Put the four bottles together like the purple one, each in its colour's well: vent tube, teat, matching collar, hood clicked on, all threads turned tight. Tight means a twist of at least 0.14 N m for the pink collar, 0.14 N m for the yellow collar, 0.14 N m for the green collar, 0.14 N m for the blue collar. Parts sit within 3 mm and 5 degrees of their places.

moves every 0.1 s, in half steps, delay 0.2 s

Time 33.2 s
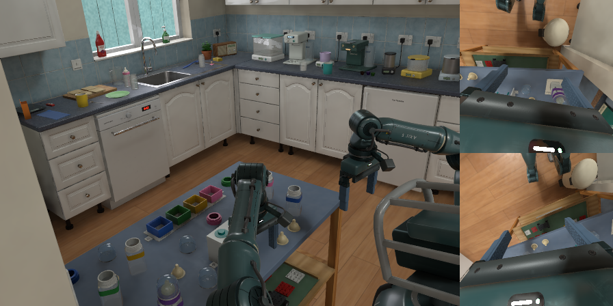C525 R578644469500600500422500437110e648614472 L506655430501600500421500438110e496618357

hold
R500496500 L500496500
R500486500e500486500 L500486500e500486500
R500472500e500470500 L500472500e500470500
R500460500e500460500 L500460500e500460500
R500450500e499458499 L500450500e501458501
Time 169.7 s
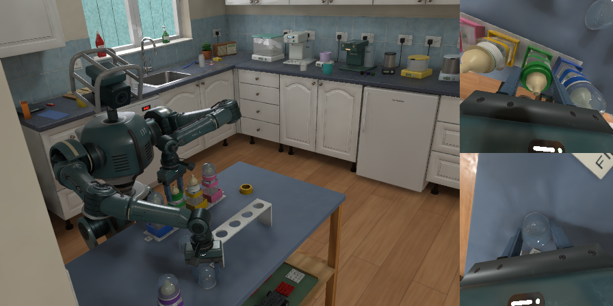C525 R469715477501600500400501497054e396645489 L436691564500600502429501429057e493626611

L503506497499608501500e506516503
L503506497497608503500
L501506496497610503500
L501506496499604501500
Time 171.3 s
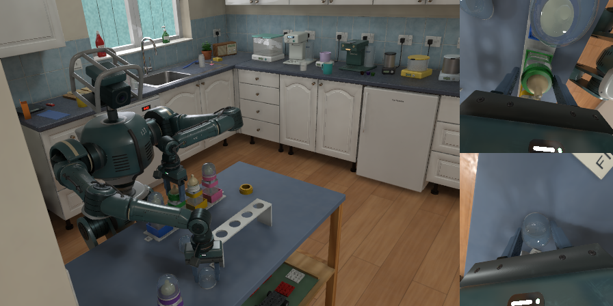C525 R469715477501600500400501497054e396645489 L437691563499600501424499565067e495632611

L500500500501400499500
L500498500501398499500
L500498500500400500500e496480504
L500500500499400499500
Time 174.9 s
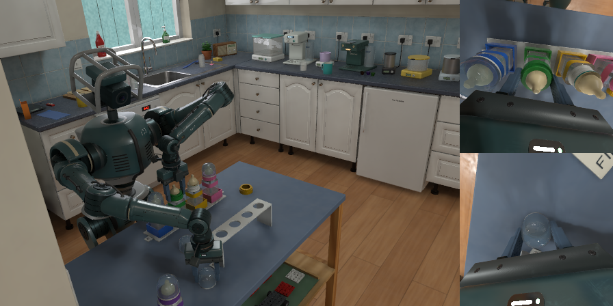C525 R469715477501600500400501497054e396645489 L437691563499600502580500560057e486607613

L501502499499604501500
L501502499500606500500e510522498
L501502499500606500500
L503502500500604500500
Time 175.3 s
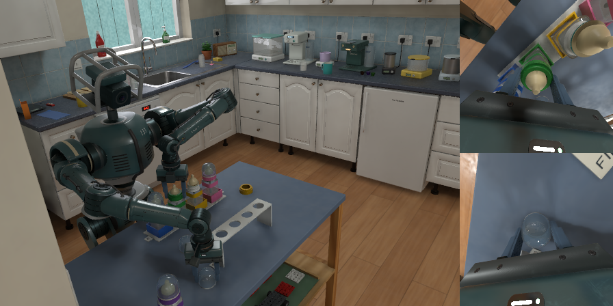C525 R469715477501600500400501497054e396645489 L437691563498600502596502474057e490615612

L503504500499604501500e507518498
L503504500497606500500
L501504499499606499500
L503504497499606499500e504518496
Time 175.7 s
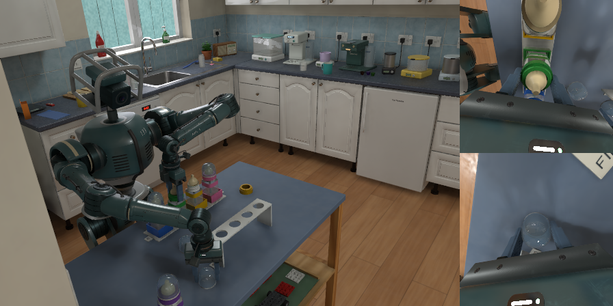C525 R469715477501600500400501497054e396645489 L437691563498600502548503412057e492620612

L503504497499606501500
L503504497499606501500
L503504497499606501500e504514498
L503504497497606500500
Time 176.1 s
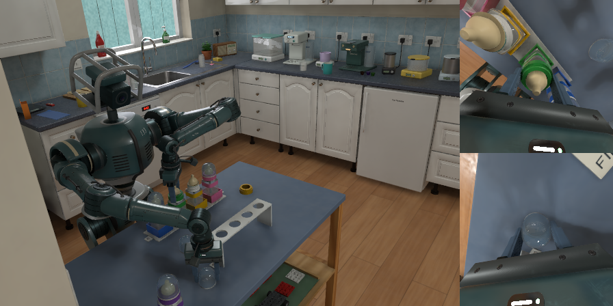C525 R469715477501600500400501497054e396645489 L437691564498600502470502405057e493625612

L500504497497606500500
L500504497499604501500
L500504497499604501500e504516498
L500504497499606501500
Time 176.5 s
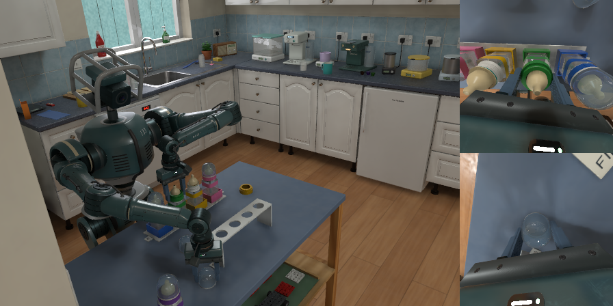C525 R469715477501600500400501497054e396645489 L437691563499600502410500456057e494628611

L500504497499606501500
L500504500500602503500e500514497
L501502501500576500500
L501502501501544499500
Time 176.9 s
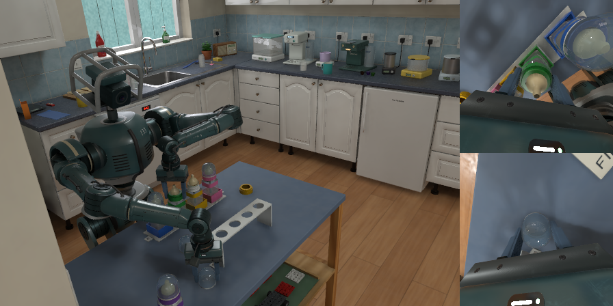C525 R469715477501600500400501497054e396645489 L437692563499600501403499523059e494631611

L503500500501522499500
hold
hold
L503500500500522500500
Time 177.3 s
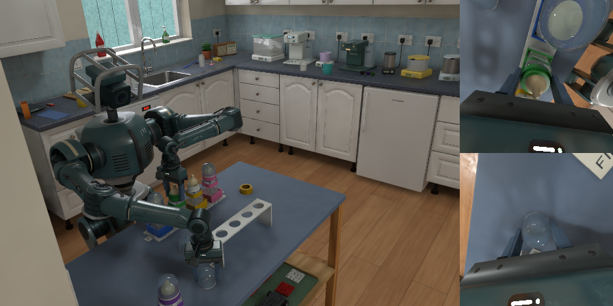C525 R469715477501600500400501497054e396645489 L437692563499600502417498556058e494632611

L503500500500538500500
L503500500499530499500
hold
hold
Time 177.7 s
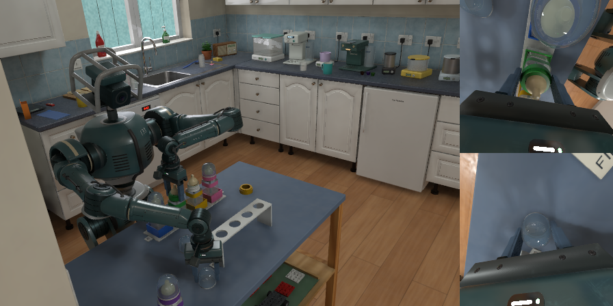C525 R469715477501600500400501497054e396645489 L436692563499600502427498569058e495633611

L503500500500502500512
hold
L501500499
hold
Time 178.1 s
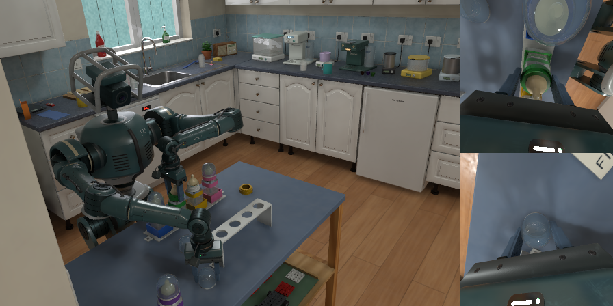C525 R469715477501600500400501497054e396645489 L437692563499600502429498570068e495633611

hold
hold
R500498500
R500490500 L499490501
R500478500500498500500 L499476501
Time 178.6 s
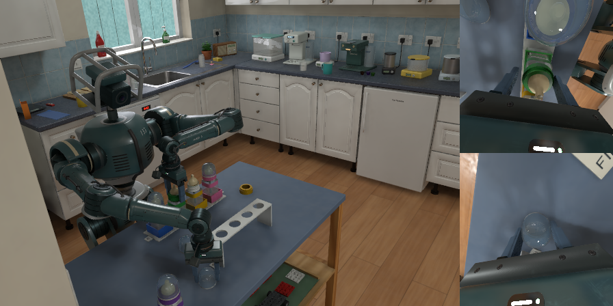C525 R469715477501600500400501497054e396645489 L437692563499600502429498571069e495633611

R499456504500486500500 L500456500
R496438513500474500500 L500442500e492460506
R490426526500468500500 L500438500501494499500e493458507
R484424542500466500500e477448490 L506444500501488499506
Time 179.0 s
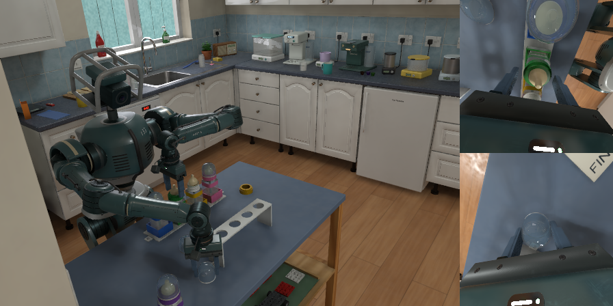C525 R469706478501600500401501486054e395640489 L437683563499600502429498571069e494628612

R479430556500466500500 L521456498500478500500
R472440567501466501500 L541468499499470499500
R471448574501464501500 L564482504499466499500
R471454577499464501500 L578496512500464500500
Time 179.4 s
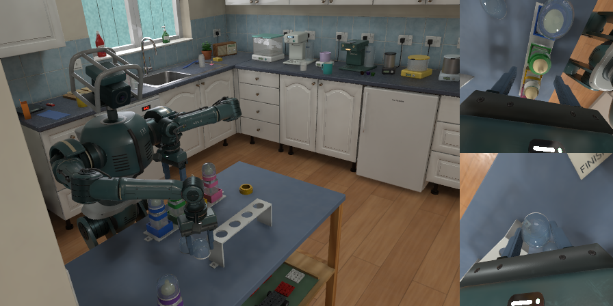C525 R465692488502600500407501464054e391632487 L440673563499600502421498561075e493623614

R472462582499466501500 L587508520500464500500
R470466584501466501500 L588516528500466500500e514518574
R467470584501466501500 L587518535500466500500e508516577
R467470584501466501500 L583516540500466497500
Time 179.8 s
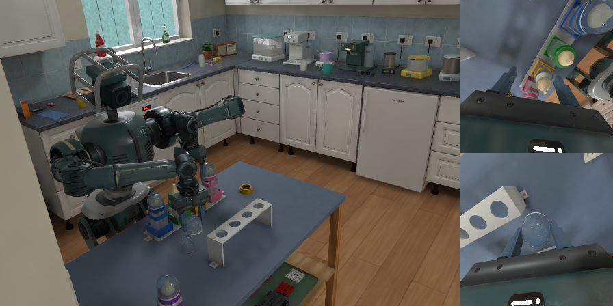C525 R458682508501600500422501438054e386624486 L460674567499600501406498534075e498626631

R468470587500466500500 L582518544501464499500
R470470586500466500500 L578518548501464499500
R469472585501464501500 L575520554501464499500
R469472585501464501500 L572520557499466499500
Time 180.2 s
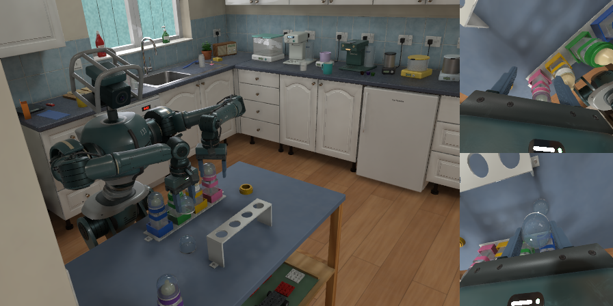C525 R452676524502600500438501422054e386620487 L476677575499600501401499511075e498630644

R469472585500466500500e517472523 L567522560499466499500e481516572
R469470585500466500500 L563526565501466499500
R467472584500466500500 L557532565501466499500
R469480579501466501500 L551540565500464500500
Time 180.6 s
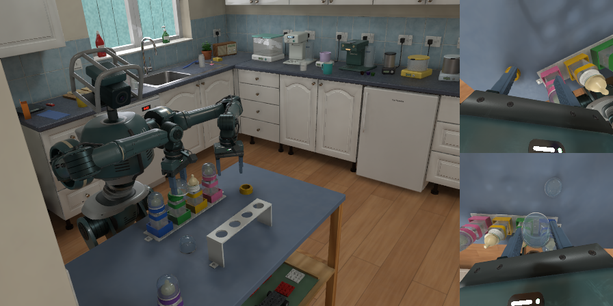C525 R444668545502600500465500406054e390614493 L494683590499600501402500481075e495636664

R474492571501466501500 L543546566500464500500
R480504558500466500500 L534554563501466499500
R486516536500468500500 L524560551501466499500
R492526517500474500500 L513562536501466499500
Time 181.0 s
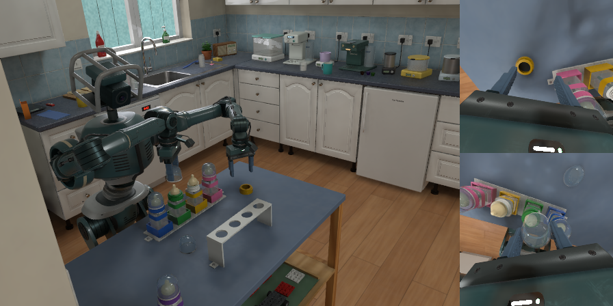C525 R439666560501600500487500401054e394612498 L503691603499600501409499458075e490640675

R498524509501486499500 L507554522501468499500
R500516503 L503542511500474500500
R500508500500500500500 L500528503500484500500
L500518500
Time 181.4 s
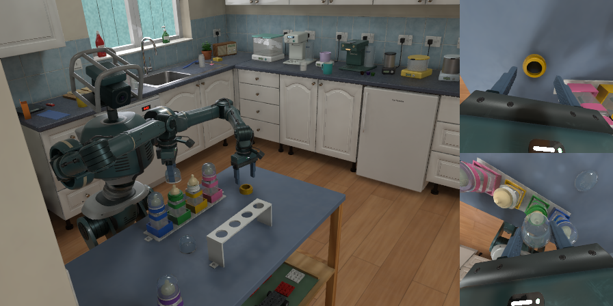C525 R437671564502600500503500400054e398614500 L505705611499600502424500435075e486645682

hold
hold
hold
hold
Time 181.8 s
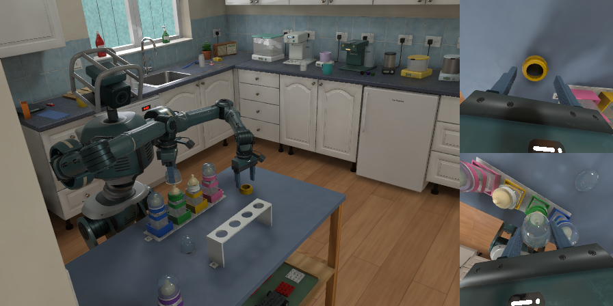C525 R437671564502600500503500400054e398614500 L505707611499600502426501433075e486645682

hold
R499530499 L500528503
R499556499499500501500 L503554506
R499550499 L503548506
R500532500 L501526501500500500479
R500522500 L500512500
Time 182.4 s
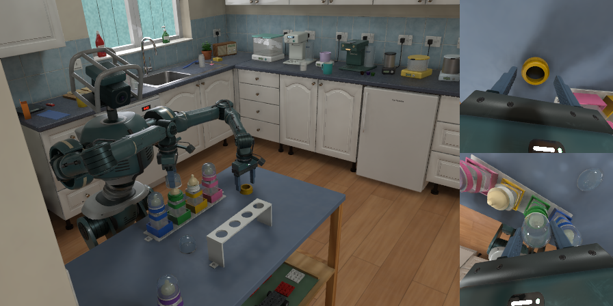C525 R437679563501600500503500400054e400618499 L506715611499600502425500433075e486647682

R500518500 L500508500
hold
R500502500500500500510
R500500500500500500503
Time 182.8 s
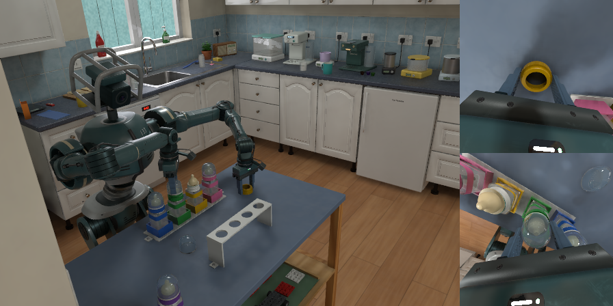C525 R437683563501600500503500400054e400620499 L506717611499600502425501433058e486647681

R500500500500506500500 L500502500500500500495
R501500499500542500500
R503500500499582499500
R501502501500598500500
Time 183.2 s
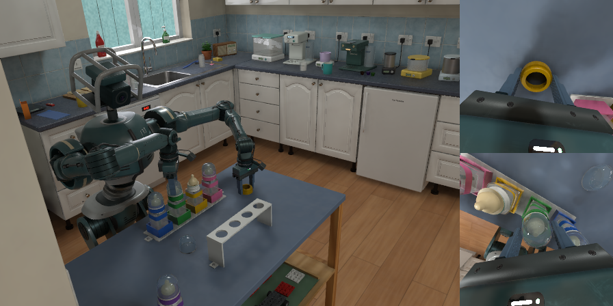C525 R437684563501600500497500400058e400619499 L506717611499600502425501433058e486647681

R500504500500598500500e493472510
R500502500500580500500
R500502500500562500500
R501502499500552500500
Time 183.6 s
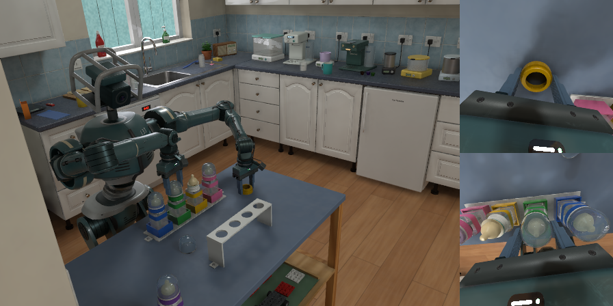C525 R437684563501600499432500426059e399614501 L506717611499600502425501433058e486647681

R500502500500554500500
R500504500500572500500
R500504500500584500490
R500504500500562500500
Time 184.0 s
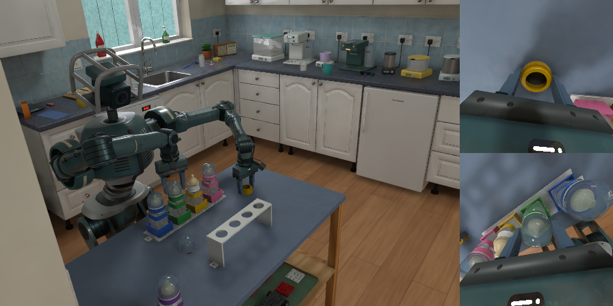C525 R437684563501600499407500463059e398610503 L506717611499600502425501433058e486647681

R500502500499530499500
hold
R501502499500502500500
R501502499
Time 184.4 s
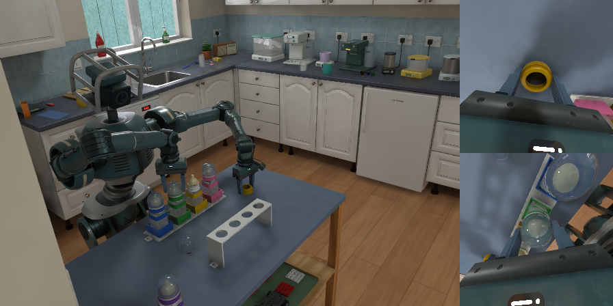C525 R437685563501600499400501499059e398608504 L506717611499600502425501433058e486647681

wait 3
R501508499
R500514497
R500520497
R500526497 L500502500
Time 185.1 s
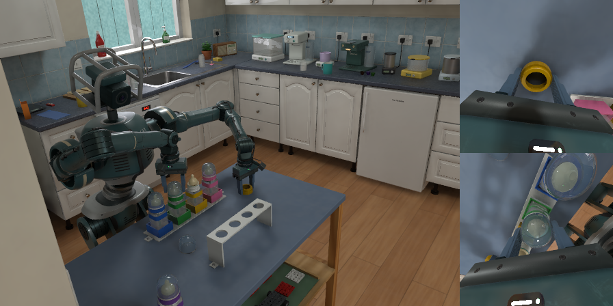C525 R437685563500600499400500501058e398608504 L506717611499600502425501433058e486647681

R500528497
R500530497
hold
R498526496
